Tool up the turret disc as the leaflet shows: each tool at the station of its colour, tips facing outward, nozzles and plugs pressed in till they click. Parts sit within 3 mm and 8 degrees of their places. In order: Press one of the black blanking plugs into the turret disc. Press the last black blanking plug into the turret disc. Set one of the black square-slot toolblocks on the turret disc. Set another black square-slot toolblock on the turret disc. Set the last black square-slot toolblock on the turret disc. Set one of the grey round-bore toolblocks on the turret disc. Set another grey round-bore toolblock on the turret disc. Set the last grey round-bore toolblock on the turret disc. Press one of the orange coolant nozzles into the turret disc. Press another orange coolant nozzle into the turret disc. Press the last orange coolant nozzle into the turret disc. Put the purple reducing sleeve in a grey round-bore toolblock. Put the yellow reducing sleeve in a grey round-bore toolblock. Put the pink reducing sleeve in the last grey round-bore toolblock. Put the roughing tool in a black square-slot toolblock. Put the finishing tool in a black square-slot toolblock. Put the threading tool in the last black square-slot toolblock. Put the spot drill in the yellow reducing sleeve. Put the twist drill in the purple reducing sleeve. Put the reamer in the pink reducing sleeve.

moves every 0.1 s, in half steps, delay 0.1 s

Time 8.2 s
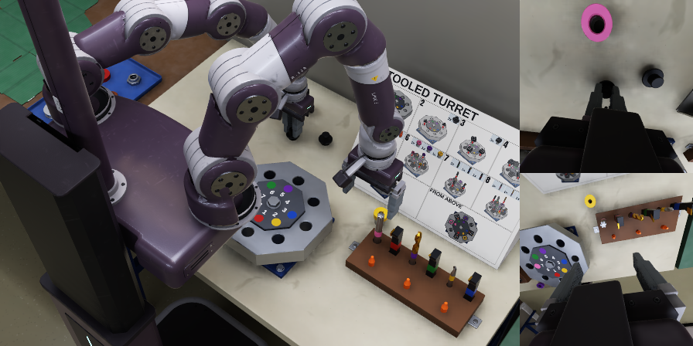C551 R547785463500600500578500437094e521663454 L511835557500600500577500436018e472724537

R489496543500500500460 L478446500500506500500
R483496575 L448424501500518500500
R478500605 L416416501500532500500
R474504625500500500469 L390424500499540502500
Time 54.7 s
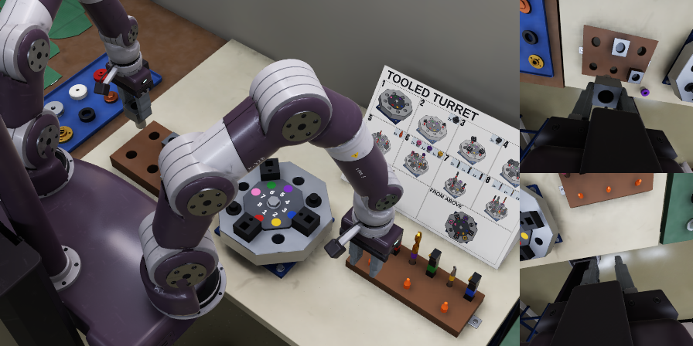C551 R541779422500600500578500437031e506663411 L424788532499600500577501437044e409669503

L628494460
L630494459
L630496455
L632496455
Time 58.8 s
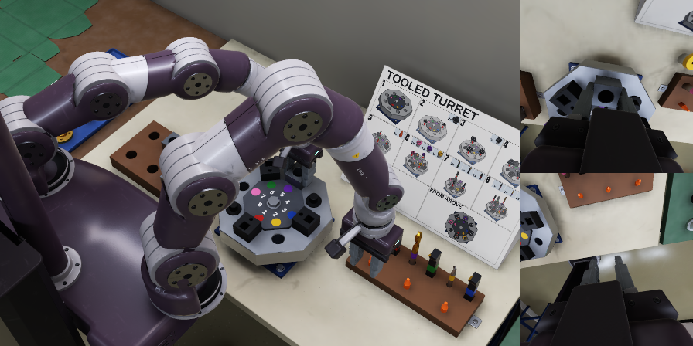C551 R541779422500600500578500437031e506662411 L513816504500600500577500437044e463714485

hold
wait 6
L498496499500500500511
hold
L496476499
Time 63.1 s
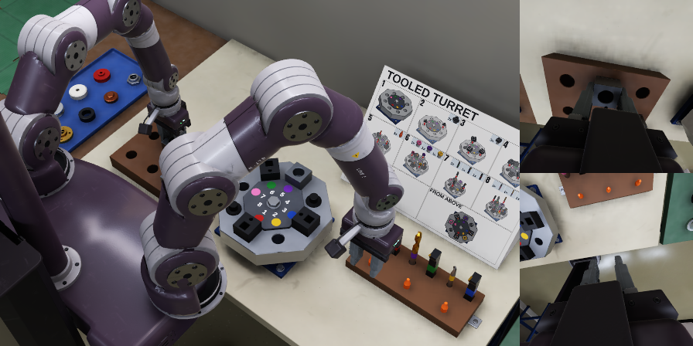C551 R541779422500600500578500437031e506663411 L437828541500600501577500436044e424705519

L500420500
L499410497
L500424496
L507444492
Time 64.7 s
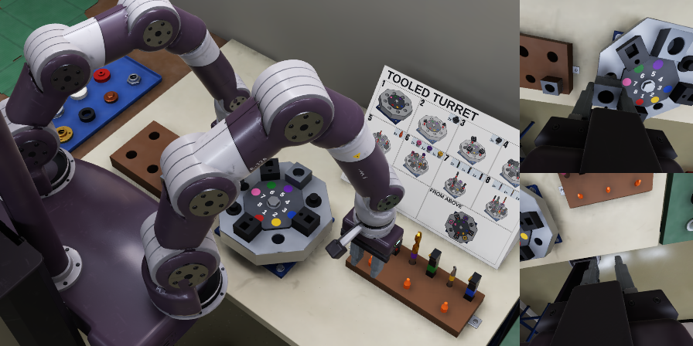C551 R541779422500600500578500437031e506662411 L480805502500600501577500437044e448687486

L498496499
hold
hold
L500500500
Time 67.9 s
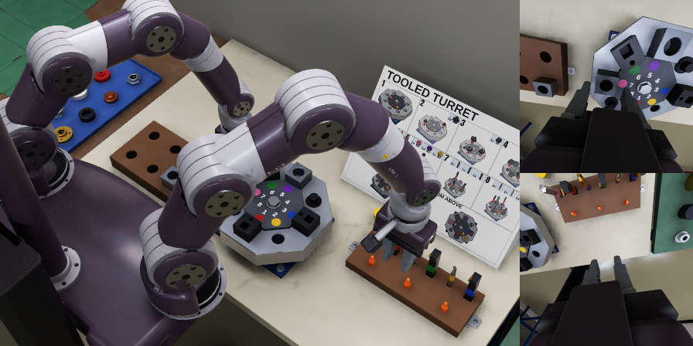C551 R559780425499600500578500437028e516670412 L481806501501600501578500437058e449688486

R595598516 L418496523
R575610512 L392500528
R553618508 L380506532
R535618505 L378518531
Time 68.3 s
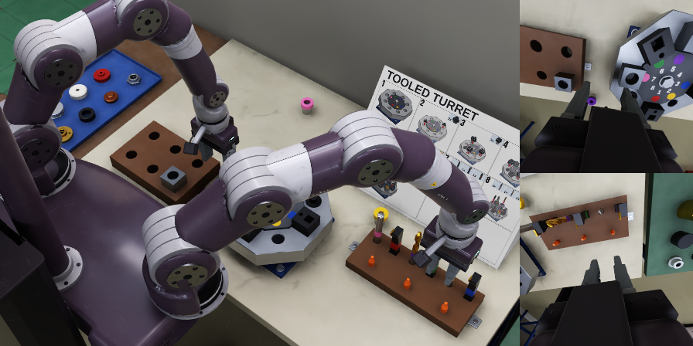C551 R581801428499600500578501437028e533694416 L465805506501600500578499437058e441683491

R516598502 L392540528
R506570502 L411560525
R502534501 L442560516
R498510499 L470548505
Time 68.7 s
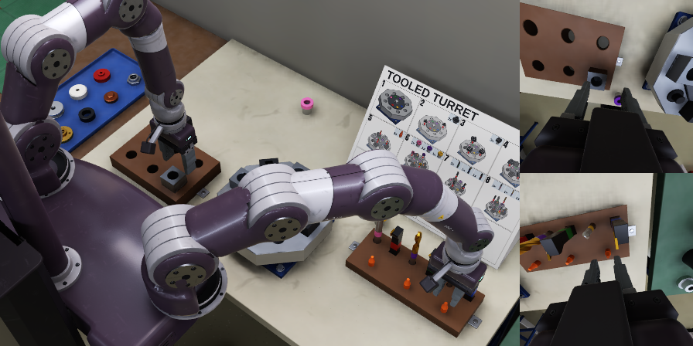C551 R586822429499600500578501437028e539715417 L443813513501600500578500437058e432687502

L487528501
hold
hold
hold
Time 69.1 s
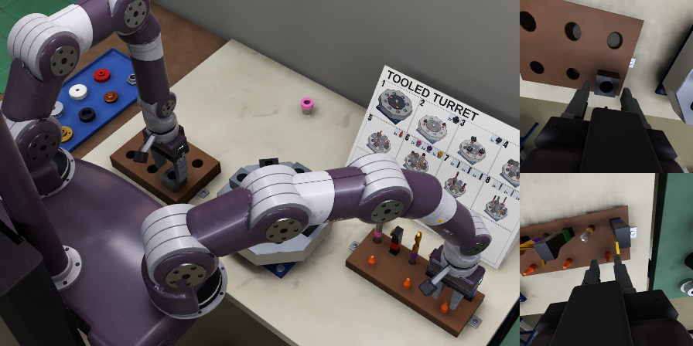C551 R586823429500600500578500437028e539716417 L439820513500600500578500437058e431693505

R499502497e501502503 Le494502493
R500510496 L500502500
R500524496 L498518499
R501534498 L498534499
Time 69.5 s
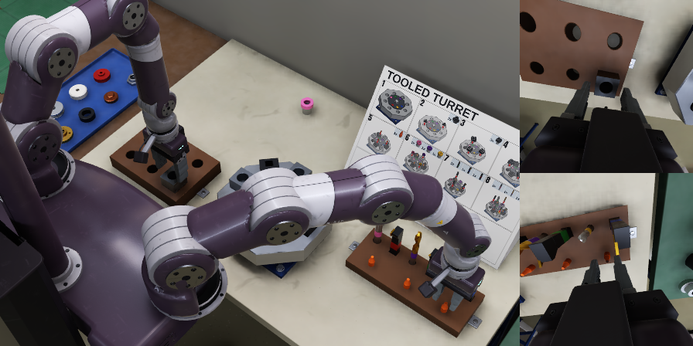C551 R586825428500600500578500437028e539717417 L439820514500600501578500437058e431694505

R498536499 L498534499
R497524501 L498524499
R496512500 L496512499
R496504499500500500478 L496504499501500498474
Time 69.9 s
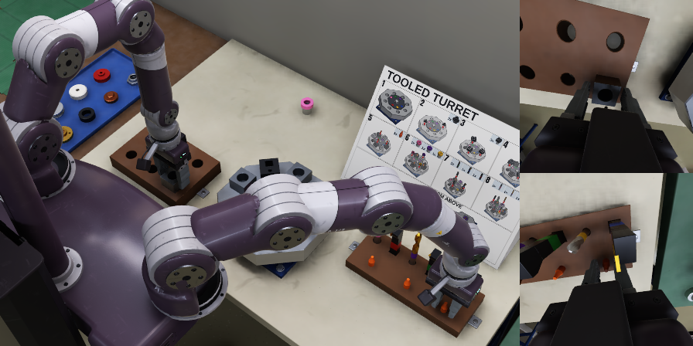C551 R586832428500600500578500437028e540724417 L439827514500600500578500437058e432700506

Le491506490
Le489504489
Le489504489
R497494501 L498496499
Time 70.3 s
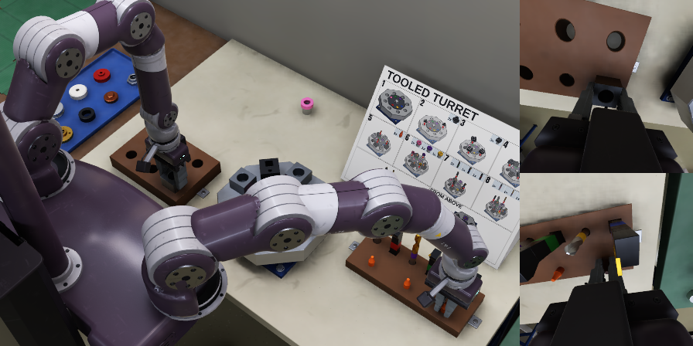C551 R586833428500600500578500437012e540725417 L439828513501600501578500437044e433701507

R497476501 L498476499
R498458499 L497450501
R496456499 L497428501
R490468498 L498414499
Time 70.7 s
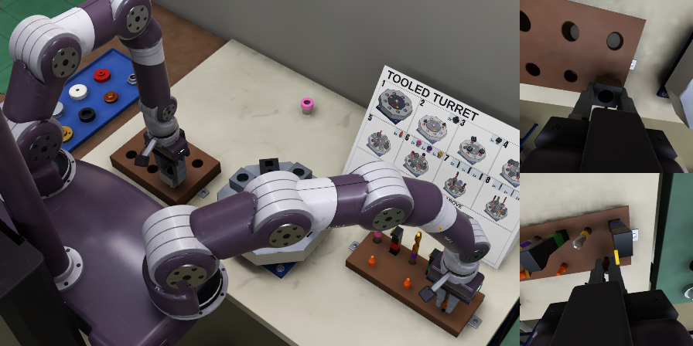C551 R586827428500600500578500437012e540720417 L439821514500600501578500437044e432696505

R475480499e496488500 L501406498e479418472
R452492500500500500500 L505404493500504500500
R422496501 L522408483500508500500
R396498502 L538418470500514500500
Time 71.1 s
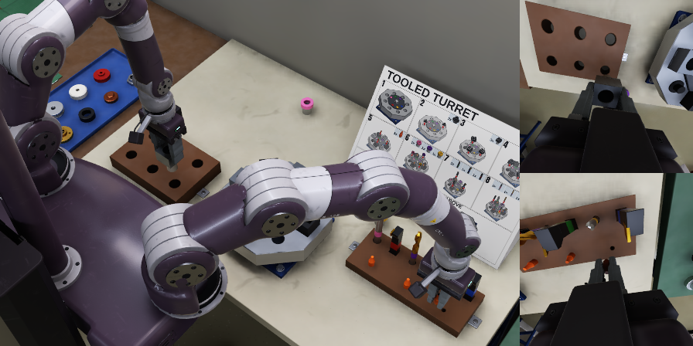C551 R579825429501600500578500437012e537714417 L440801512501600501577500436044e427679499

R383496501 L554448455500522500500
R379496501e478454523 L570478444498528499500e513490473
R383498501 L587494433498532499500
R392500502 L599496425500536500500
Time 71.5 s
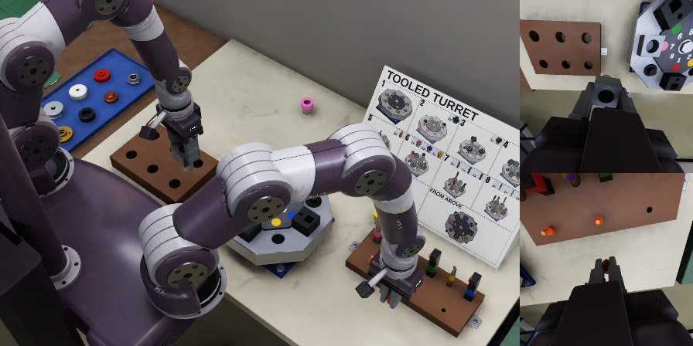C551 R554824429501600500578499437012e531703420 L453792502500600500565500424044e429671487

R420508501 L598496421500536500500
R451514500 L598494421499536497500
R475510499 L601494420499538497500
R489502500 L601496420499538497500
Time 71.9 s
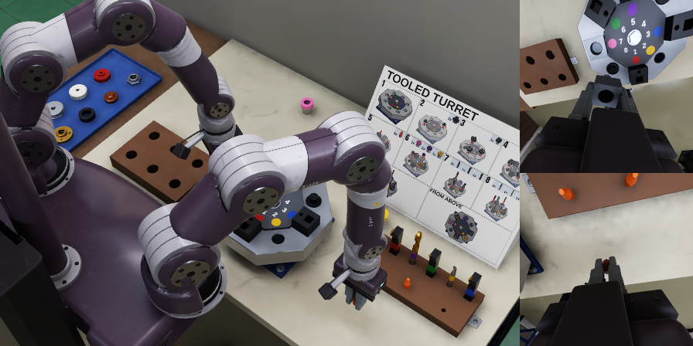C551 R540827429500600500578500437012e528700424 L475792485500600501542501409044e441674475

L595498424499536497500
R498498499 L588502430499532497500
L572522443499526497500
L553546459499520497500
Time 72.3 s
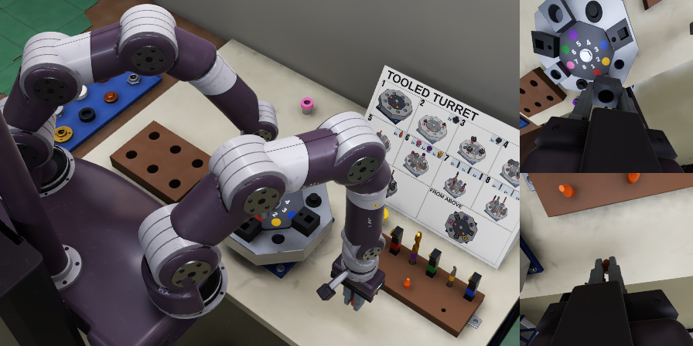C551 R539827429500600500578500437012e528701425 L496794469500600501518501402044e451680465

L529552477499512497500
L508542490
L499522497
hold
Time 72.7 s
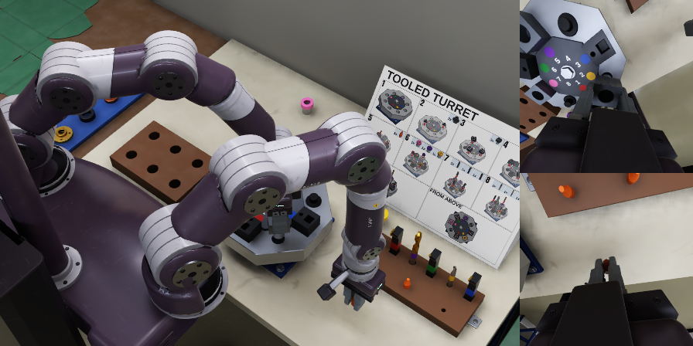C551 R540827429500600500578500437012e528701425 L501805465500600500511500401044e458691462

L498496499
hold
hold
L498500499
L496504499
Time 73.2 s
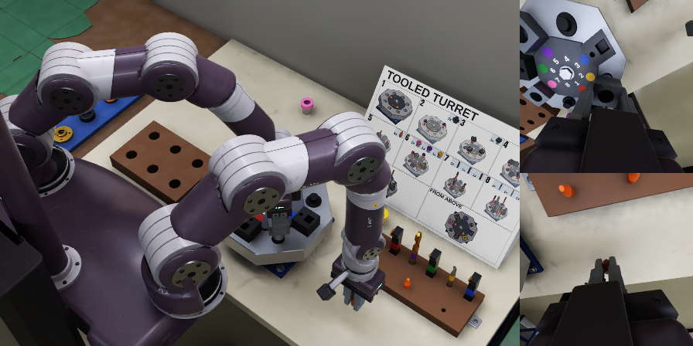C551 R539827429500600500578500437012e528701425 L501805465501600500510500401044e458692462

L494506498500502500500
L496506499
L496506499
L498506499
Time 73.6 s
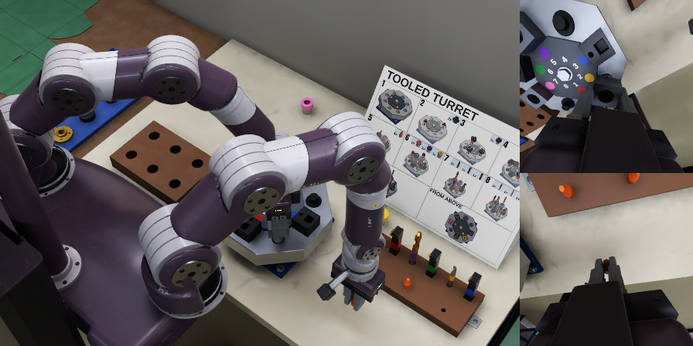C551 R539827429500600500578500437012e528701425 L501807464501600500510500400044e459694462

L498506499
L497506501
L497506501
L498506499
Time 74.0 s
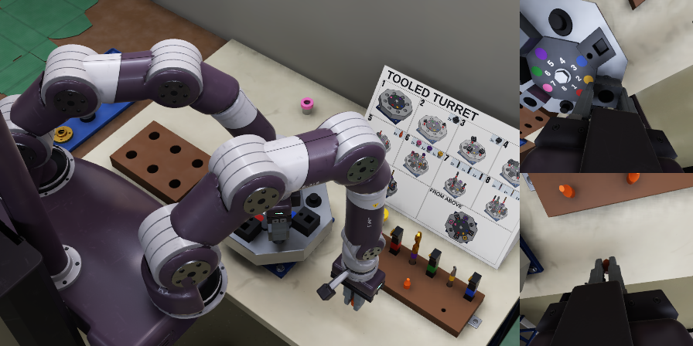C551 R539827429500600500578500437012e528701425 L501810464500600500510500400044e460696462

L498506499
L498506499
L498506499
L498506499
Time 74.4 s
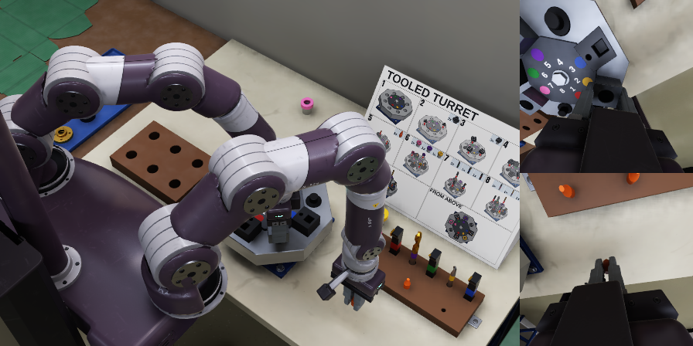C551 R539827429500600500578500437012e528701425 L501812464500600500510500400044e460698462

L497506501
L497506501
L498508499
L498508499
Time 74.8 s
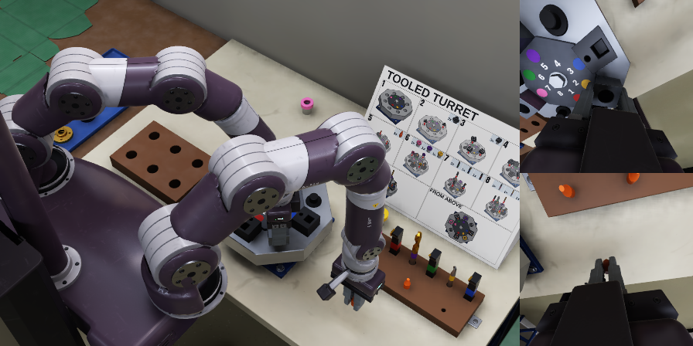C551 R539827429500600500578500437012e528701425 L501815464500600500510500400044e461699462

L498504499
L498500499
hold
hold
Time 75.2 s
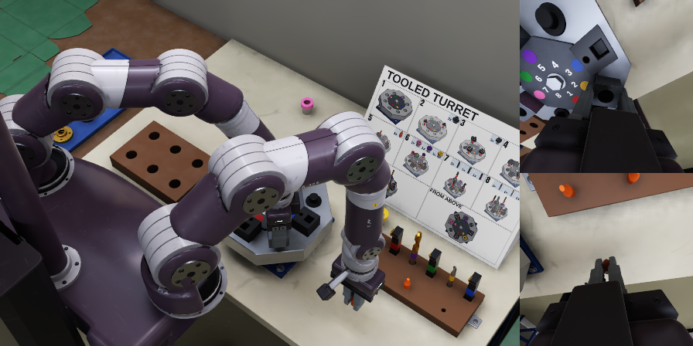C551 R539827429500600500578500437012e528701425 L501816464501600500510500400044e462701462

L498496499
hold
hold
hold
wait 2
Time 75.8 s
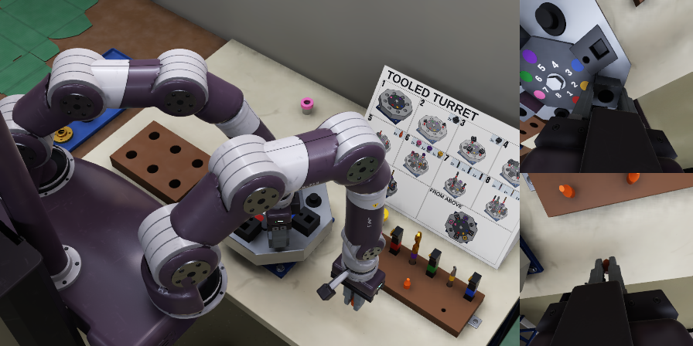C551 R539827429500600500578500437012e528701425 L501816464501600500510500400044e462701462

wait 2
L498498499500500500511
L498500499
L498502499
L496504500
L496500500
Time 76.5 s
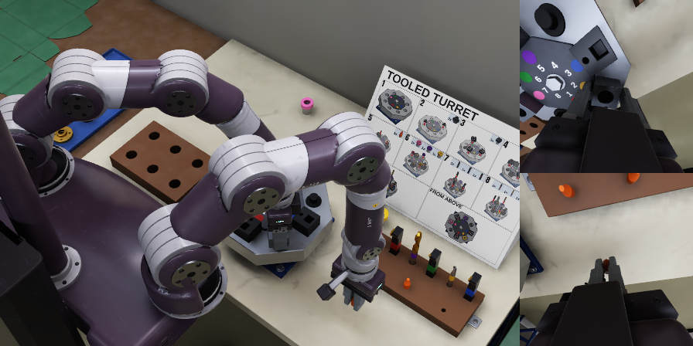C551 R539827429500600500578500437012e528701425 L501816464500600500510500400055e462701462

L496480500
L496456500
R492482503 L495434502
R486460507 L489420506500498500500
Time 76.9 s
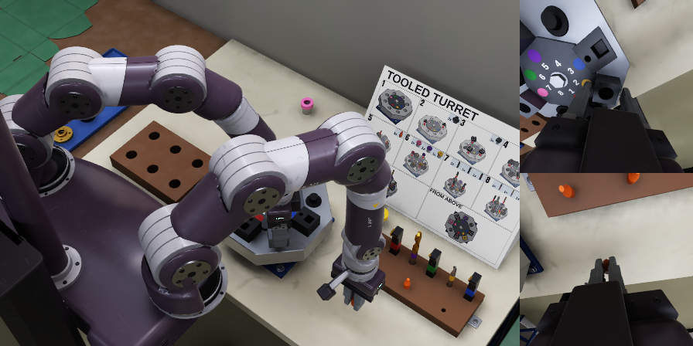C551 R539827429500600500578500437012e528701425 L501812465501600500510500400055e460697462

R470440522 L465416523500492500500
R445430541 L434420542500484500500
R424436560 L412434560500480500500
R412448570 L400446568499476502500
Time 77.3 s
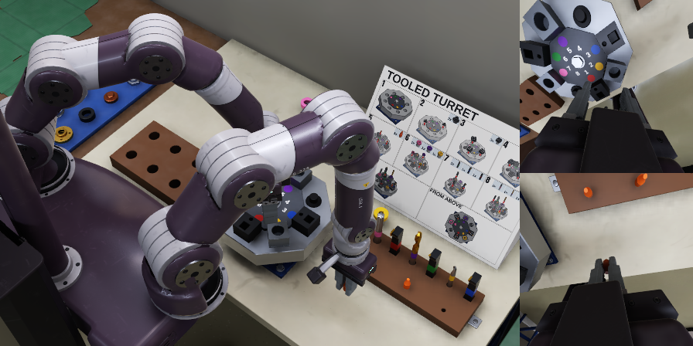C551 R533816434501600501578500437012e521690428 L494795469502600500516500401055e451681465

R406460575e421466559 L393458574501474503500
R405472576e416476555 L393466574501476503500
R402482579500500500500e411488555 L389470572501474503500
R400490579e412496553 L387474573501474503500
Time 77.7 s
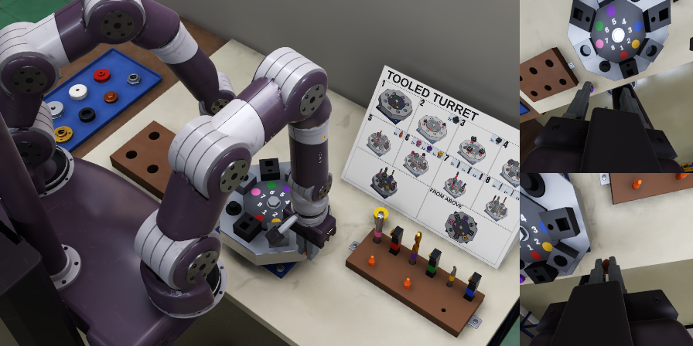C551 R514807450501600500578500437012e504681441 L472786485502600500533500406055e437669473

R403496576 L389480574501474503500
R407500573499500502500 L389484574501474503500
R424502560 L390486577501474503500
R447500541 L391488575501474503500
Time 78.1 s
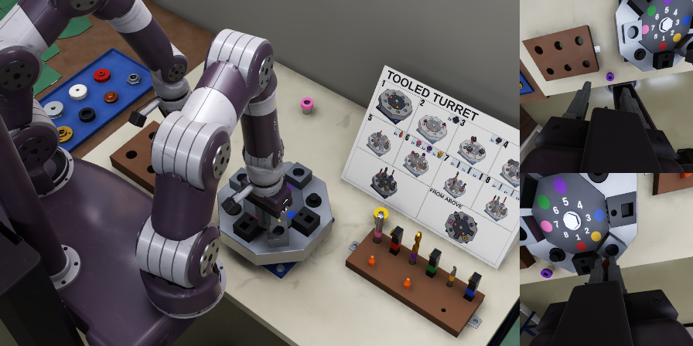C551 R493806467501600499578499437012e486681452 L449781501502600500551499414055e421662481

R470500522 L391492573501474503500
L391494573501474503500
L393496574501474503500
L397498571502474505500
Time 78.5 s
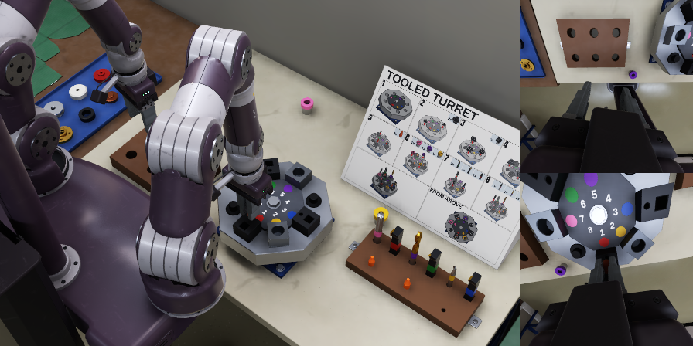C551 R486806473500600499578499437012e480682455 L426779518503600500566498425055e408661489

L415500557502480505500
L440502538501486503500
L467500519501492503500
L487498506
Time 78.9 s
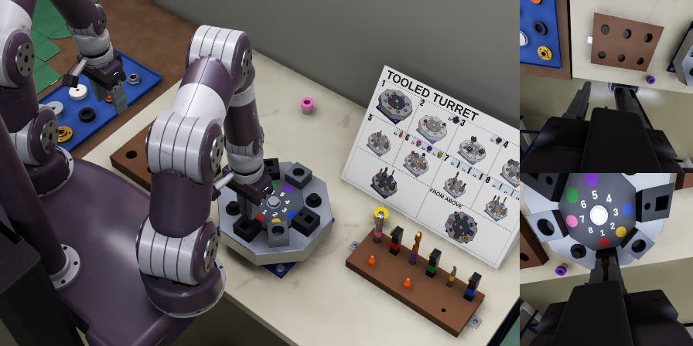C551 R486806473500600499578500437012e480682455 L408780531502600500577498436055e399662496

hold
hold
hold
hold
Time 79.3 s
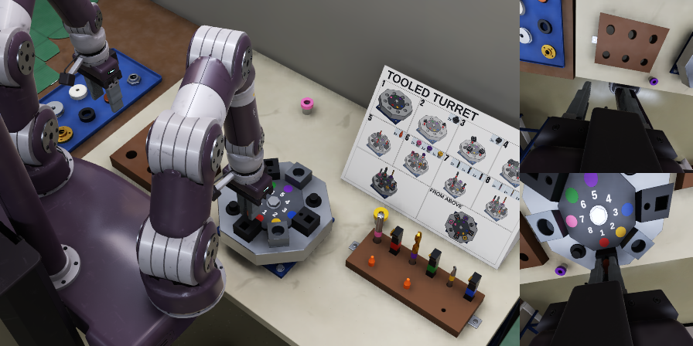C551 R486806473500600500578500437012e480682455 L406779532501600500577499437055e398662496

hold
R501500496 L501498496
hold
hold
hold
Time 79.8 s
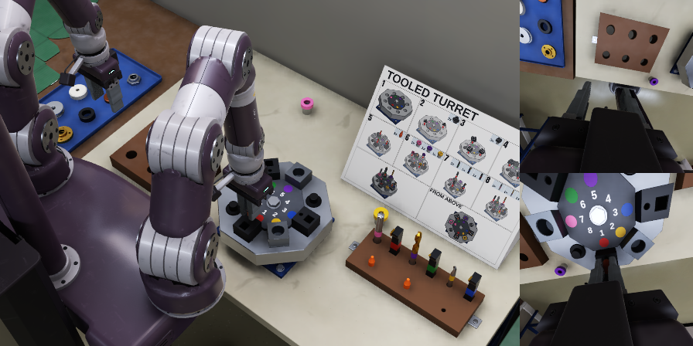C551 R486806473500600499578500437012e480682455 L406780532501600500577500437055e398662496

hold
R499504497
R499508497
R501510498
R501510498
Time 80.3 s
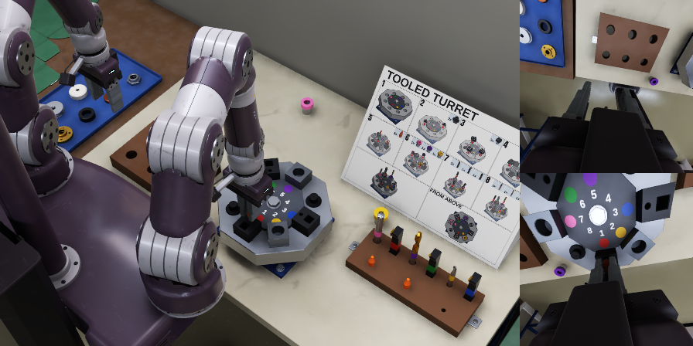C551 R486807473500600499578499437012e480683455 L406780532501600500577500437055e398662496

R500510496
R499510497
R499514497
R499516497
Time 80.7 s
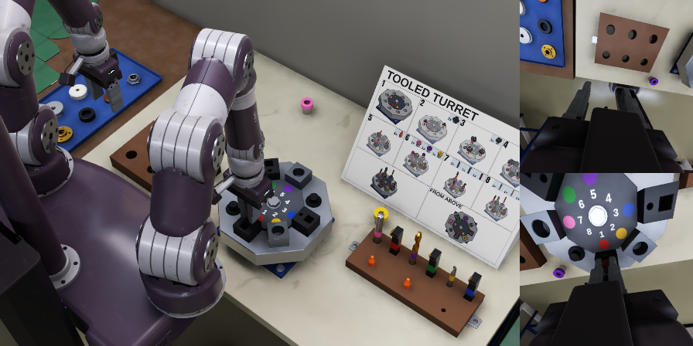C551 R486809473500600500578499437012e481685456 L406779532501600500577500437055e398662496

R499518497
R499518497
R501500498
hold
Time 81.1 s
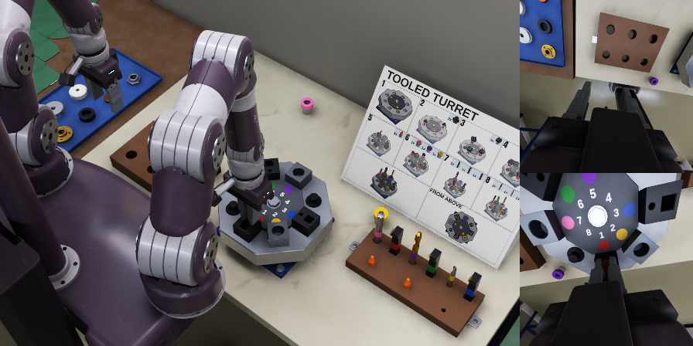C551 R486811473501600500578499437012e481686457 L406779531501600500577500437055e399662496

hold
hold
hold
hold
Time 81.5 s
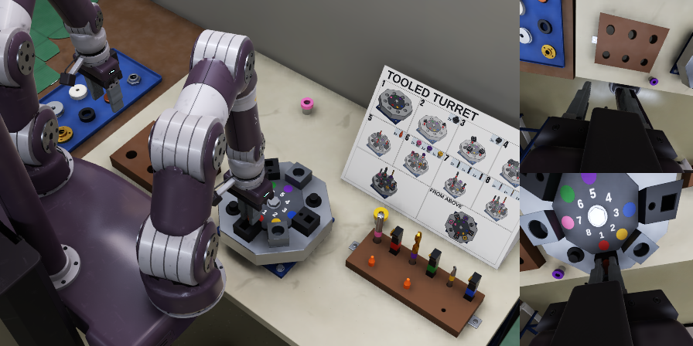C551 R486810473500600499578499437012e481686457 L406780532501600500577500437055e398662496

R499500497502500501513
R499494497
R499474497
R501450498
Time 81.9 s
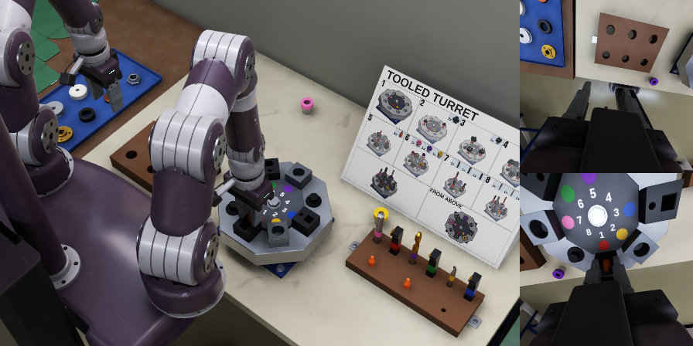C551 R486810473500600500578500437025e481685456 L407780532501600500577500437055e398662496

R499438497
R504440495500500500503
R526456489
R553476480
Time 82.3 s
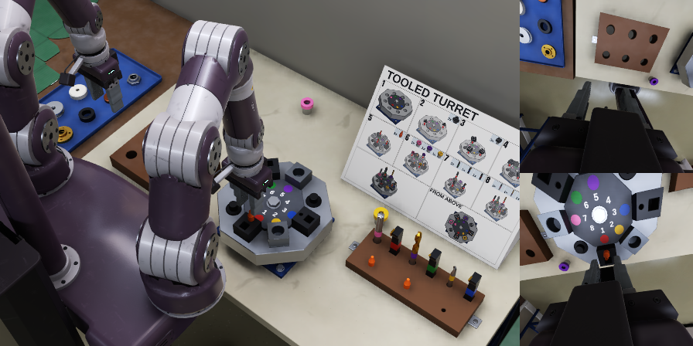C551 R486799473500600501578500437028e479675450 L406779532501600500577499437055e398662496

R583490469
R609498459
R622506452
R623510450
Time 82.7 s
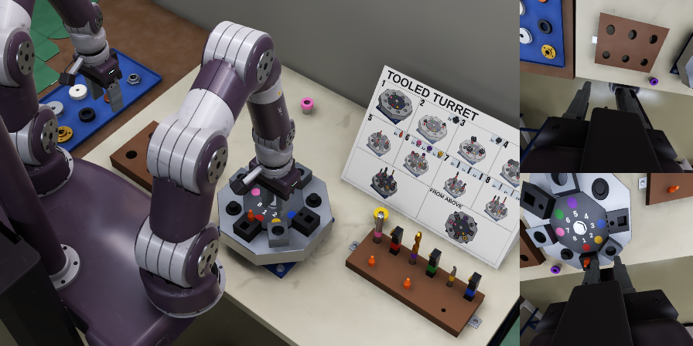C551 R503796467499600500578501437028e491674444 L406780532501600500577499437055e398662496

R626514449
R624520453
R624526453
R624534453
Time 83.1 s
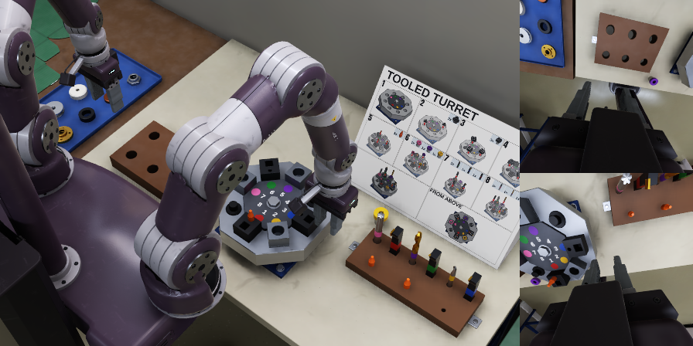C551 R530799457499600500578501437028e508679437 L406779532501600500577500437055e398662496

R622542454
R615552455
R600566460
R584574467
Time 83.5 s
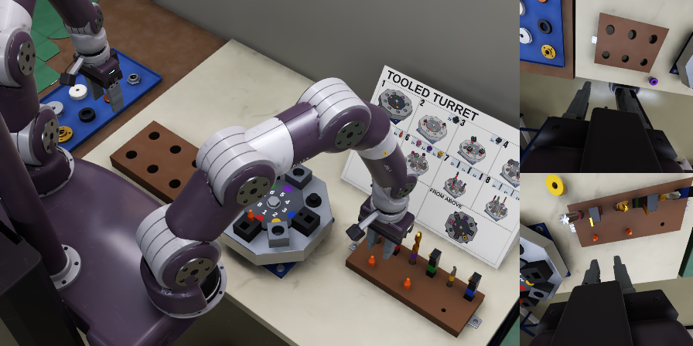C551 R556808447499600500578501437028e524691430 L407779532501600500577500437055e398662496

R554566478
R526552489
R507528494
R499508497
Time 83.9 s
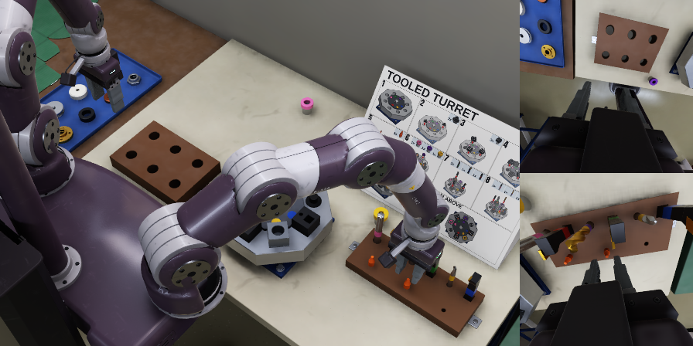C551 R568822442499600500578500437028e532708427 L407779532501600500577500437055e398662496

hold
hold
R499522502
R500546504
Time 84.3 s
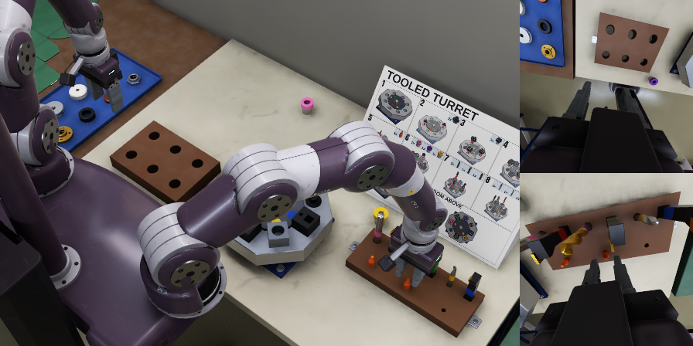C551 R569823442500600500578500437028e532709427 L407779532501600500577500437055e398662496

R499544502
R500528500
R498516499
R498506499501500498478
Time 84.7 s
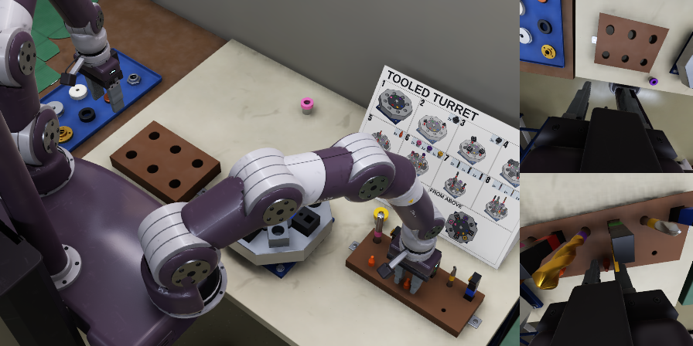C551 R569832443500600500578500437028e533717428 L407779532501600500577500437055e398662496

hold
hold
hold
R499496497
R499476497
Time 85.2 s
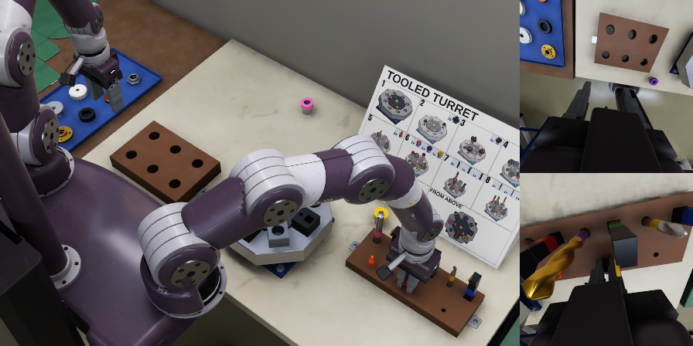C551 R569833443501600500578499437012e533717428 L407779532501600500577500437055e398662496

R498452499
R497432501
R490424503
R471422514
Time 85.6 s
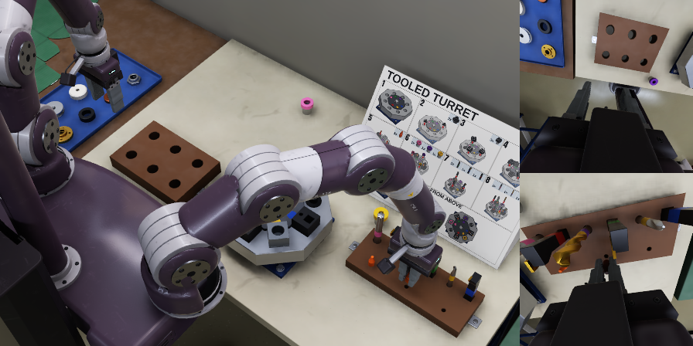C551 R569824443501600500578499437012e532709427 L407779532501600500577500437055e398662496

R448428529
R422442544
R403460554
R393474559
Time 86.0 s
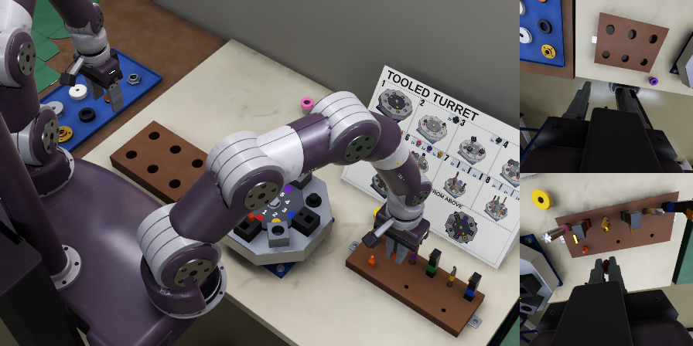C551 R559810449502600500577499437012e524694431 L407779531501600500577500437055e398662496

R392486560
R389494562
R391498562
R395498559
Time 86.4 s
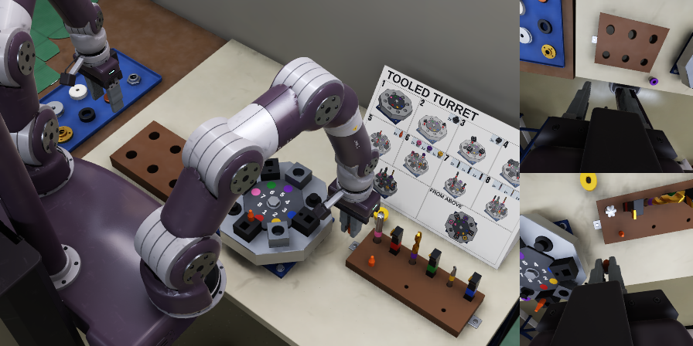C551 R536806462502600500577498437012e511687441 L407779532501600500577500437055e398662496

R404500552
R426500540
R450500528
R476500512
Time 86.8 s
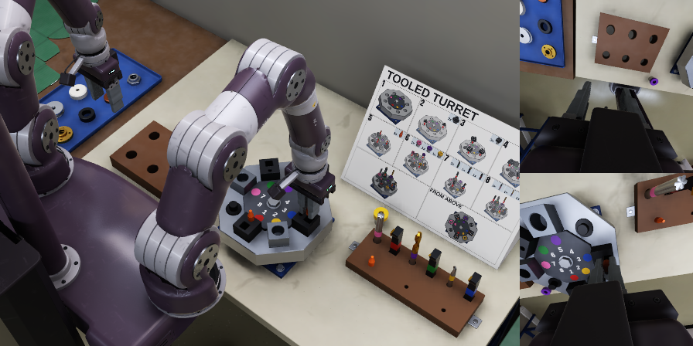C551 R516806474501600500578499437012e499686450 L406780532501600500577500437055e398662496

hold
hold
hold
R498498499
